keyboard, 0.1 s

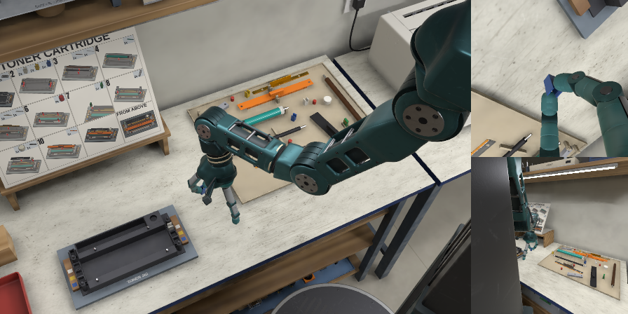R -51 1163 757, -30 95 13, -66 -30 69, 79, tips 0 -116 131, 12 7 152, -12 7 153. Base. Camera 1252, 2 80 60, 100 -3 0

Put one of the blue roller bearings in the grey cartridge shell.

> a9 s25 k1 e4 x15
